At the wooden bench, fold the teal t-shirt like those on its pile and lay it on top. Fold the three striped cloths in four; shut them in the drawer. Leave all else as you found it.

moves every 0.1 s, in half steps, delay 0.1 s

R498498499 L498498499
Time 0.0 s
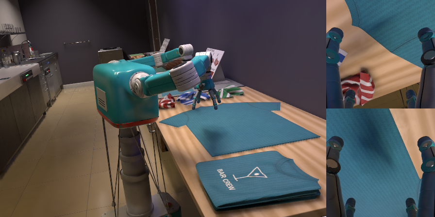C516 R542603586500600500456500590126t500427623i572500623m500572623r428500623e515554519 L530603688500600499544499410126t500573623i573500623m500427623r427500623e487565745

B500500502
B500500509
B500500520
B500500530
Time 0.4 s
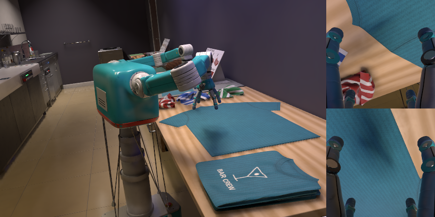C516 R543603588500600500455500589126t500427623i572500623m500572623r428500623e516555520 L530603689500600499546499411126t500573623i573500623m500427623r427500623e487565745

R499496502 L497496501 B500501538
B500502545
B500504553
L499498502 B500505560
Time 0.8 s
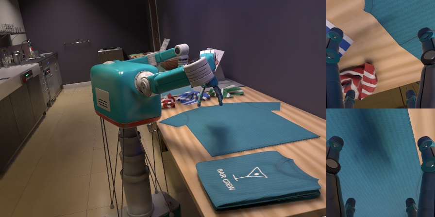C516 R548603598500600500446500584126t500427623i572500623m500572623r428500623e529553528 L525603698500600500554499416126t500573623i573500623m500427623r427500623e476565749

R500498500 B500507566
B500509571
R499498502 B500510575
B500513579
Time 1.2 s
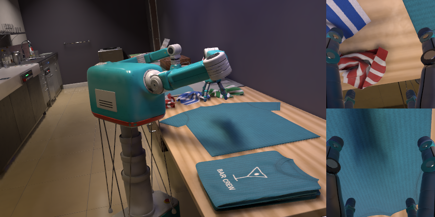C516 R557603622500600500430500571126t500427623i572500623m500572623r428500623e550553547 L512603714501600500571499430126t500573623i573500623m500427623r427500623e456565754

B501515581
L497498501 B502518582
B502520579
L500498500 B502523573
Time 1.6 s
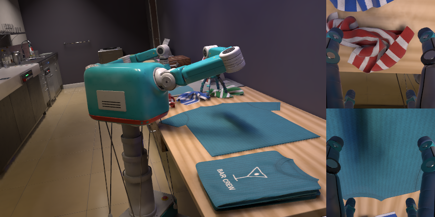C516 R560603648500600500416500554126t500427623i572500623m500572623r428500623e572552576 L496603728501600500585499447126t500573623i573500623m500427623r427500623e430565754

B501525568
B501528562
B501530561
B501532555
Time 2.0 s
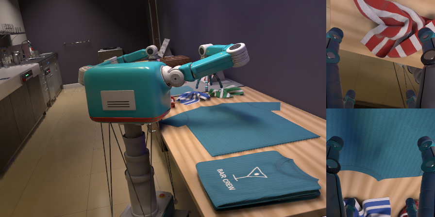C516 R557603679500600501405500530126t500427623i572500623m500572623r428500623e586552609 L475602740501600500596499470126t500573623i573500623m500427623r427500623e407565749

B500534546
B499537538
B499539531
B498540526
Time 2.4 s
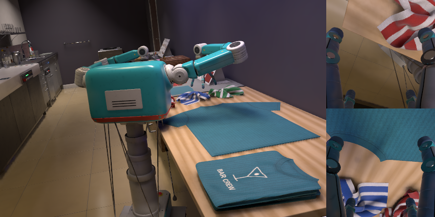C516 R552603698500600500401500516126t500427623i572500623m500572623r428500623e591552635 L462603746501600500599499485126t500573623i573500623m500427623r427500623e392565744

R498498499 B498541516
B497542512
R500496496 B495543504
B487543501
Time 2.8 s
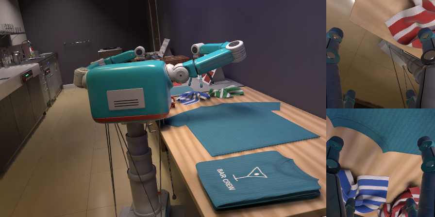C516 R550603704500600500401500511126t500427623i572500623m500572623r428500623e592553645 L457603747501600500600499490126t500573623i573500623m500427623r427500623e386565741

L503496495 B474542509
B461539524
B451538525
B443537525
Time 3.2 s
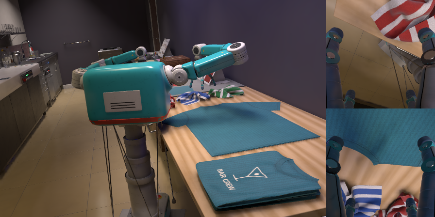C516 R550603688500600500401500515126t500427623i572500623m500572623r428500623e591553629 L459603735501600500599499486126t500573623i573500623m500427623r427500623e389565734

B437536525
B435534525
B437533525
B442532526
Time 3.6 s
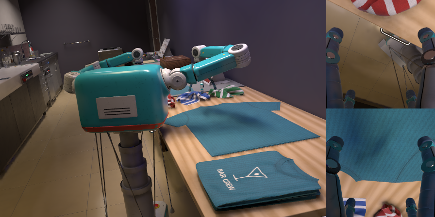C516 R547603662500600500401500515126t500427623i572500623m500572623r428500623e587553605 L456603710501600500599499486126t500573623i573500623m500427623r427500623e385565710

B450532526
B462531526
B475531526
B486531525
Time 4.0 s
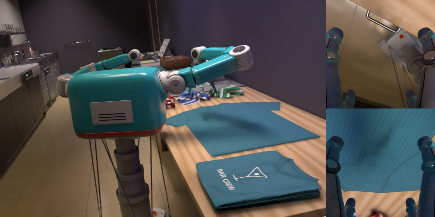C516 R544603645500600501401500515126t500427623i572500623m500572623r428500623e584553586 L453602693501600500599499486126t500573623i573500623m500427623r427500623e383565691

B493531520
B495531504
R501498498 B496532482
B496532472
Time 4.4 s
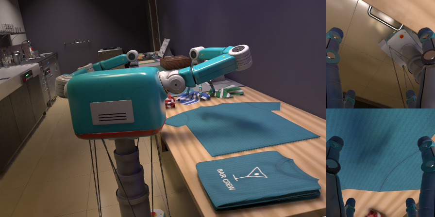C516 R543603647500600500401500513126t500427623i572500623m500572623r428500623e584553588 L451603693501600500599499488126t500573623i573500623m500427623r427500623e380565688

R500498496 L502496496 B496531461
B495530455
R501498498 B495528451
B495526449
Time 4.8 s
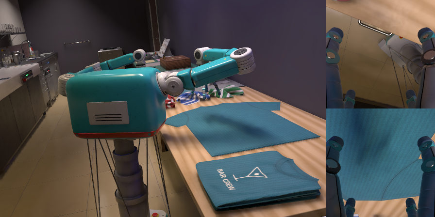C516 R548603632500600500403500525126t500427623i572500623m500572623r428500623e582554571 L463603689501600500597499475126t500573623i573500623m500427623r427500623e390565693

B496524444
R501498498 B497522435
L503498499 B497521428
B497518424
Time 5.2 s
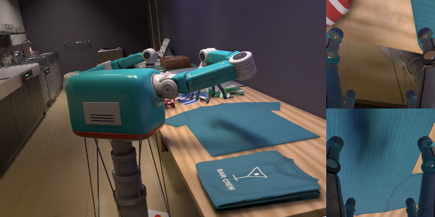C516 R552603611500600500409500542126t500427623i572500623m500572623r428500623e575555546 L478603683501600500591499459126t500573623i573500623m500427623r427500623e406565698

B497515424
R500498500 B498513422
B499510419
B499508417
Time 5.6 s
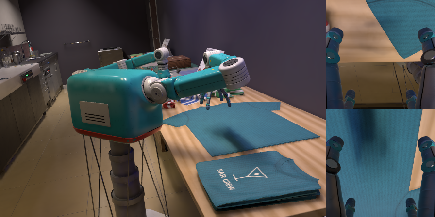C516 R552603583500600500421500562126t500427623i572500623m500572623r428500623e560556515 L496603670501600500579499439126t500573623i573500623m500427623r427500623e430565702

B500505417
L501498498 B500502420
B501500420
B502498422
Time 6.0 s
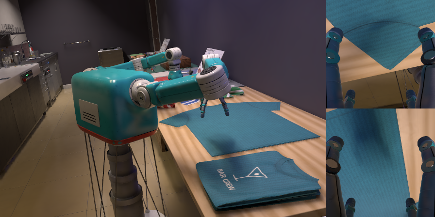C516 R545603555500600500439500579126t500427623i572500623m500572623r428500623e536556487 L512603652500600499562499422126t500573623i573500623m500427623r427500623e455565700

B502495424
B502493425
B503491430
B502488439
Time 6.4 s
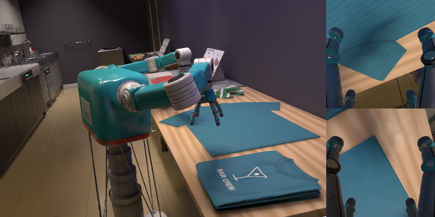C516 R535603535500600500455500589126t500427623i572500623m500572623r428500623e509556467 L522603637500600499545499411126t500573623i573500623m500427623r427500623e479565693

B501486446
R500498500 B501485452
B500483461
B498481469
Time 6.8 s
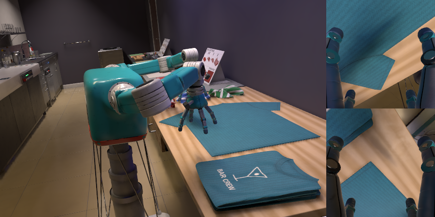C516 R523603517500600500474500596126t500427623i572500623m500572623r428500623e486556457 L530603619500600499527499404126t500573623i573500623m500427623r427500623e497565684

B497480472
L496496500 B497479475
B498478480
R500498500
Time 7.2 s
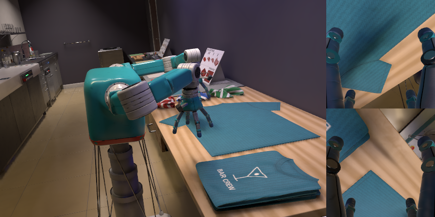C516 R518603512500600500480500598126t500427623i572500623m500572623r428500623e476556454 L532603614500600499520499402126t500573623i573500623m500427623r427500623e504565680

hold
L497496501
R499496502
hold
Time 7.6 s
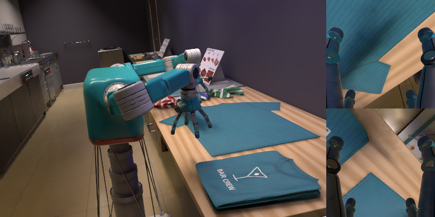C516 R517603511500600500482500598126t500427623i572500623m500572623r428500623e473555454 L532603613500600499519499402126t500573623i573500623m500427623r427500623e506565679

hold
R498498499
hold
hold
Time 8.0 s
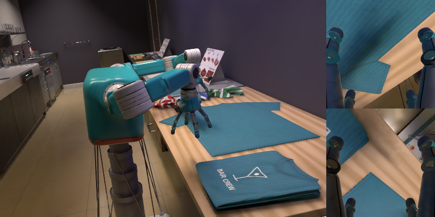C516 R517603511500600500482500598126t500427623i572500623m500572623r428500623e473555454 L532603612500600499519499402126t500573623i573500623m500427623r427500623e506565679

B500500500
Li502500499r498500499
Li509500496r491500496
Li514500492r486500492
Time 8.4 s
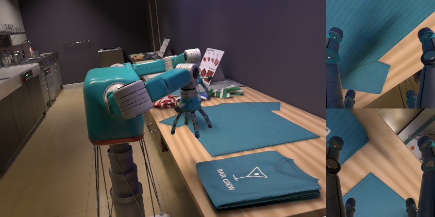C516 R517603511500600500482500598126t500427623i572500623m500572623r428500623e473555454 L532603612500600499519499402126t500573623i574500623m500427623r426500623e506565678

Li515500491r485500491
Li513500491r484500489
Li512500491
Li508500494
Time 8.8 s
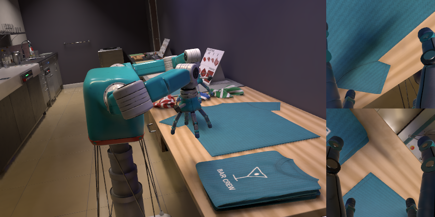C516 R517603511500600500482500598126t500427623i572500623m500572623r428500623e473555454 L532603612500600499519499402126t500573623i590500613m500427623r408500612e506565679

Li504500497
Li502500499r499500499
Ri503500499r497500499
Ri510500495r490500495
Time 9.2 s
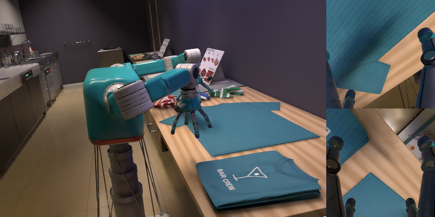C516 R517603511500600500482500598126t500427623i572500623m500572623r428500623e473555454 L532603612500600499519499402126t500573623i597500608m500427623r404500609e506565679

Ri517500491r483500491
Ri514500492r486500492
Ri511500493r489500493
Ri507500494r493500494
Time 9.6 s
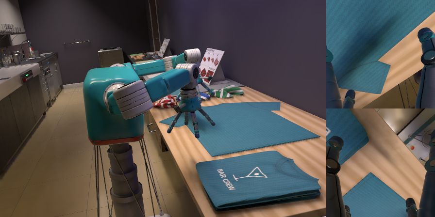C516 R517603511500600500482500598126t500427623i588500615m500572623r412500615e473555454 L532603612500600499519499402126t500573623i595500610m500427623r404500609e506565679

Ri507500494r493500494
Ri503500497r497500497
Ri505500496r495500496 Lt500499500m500501500
R502496501500494500500 L496498503
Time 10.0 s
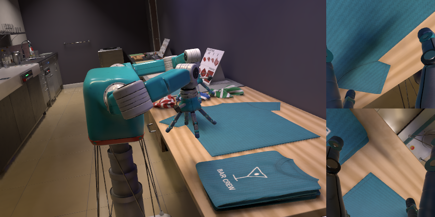C516 R517603511500600500482500598126t500427623i592500612m500572623r408500612e473555454 L532603612500600499519499402126t500573623i595500610m500427623r404500609e506565678

R505494503500486500500t500501500m500499500 L494498506t500498500m500502500e498490508
R508490502500478500500t500504501i502500498m500495502r498500498 L492498511t500497501i501500499m500505502e496486516
R510488503500472500500t500501500m500499500 L488498514t500499500m500501500e495486518
R512490507500466500500t500502501i501500499m500497501r499500499e490418531 L487500516t500497501m500505502e495488522
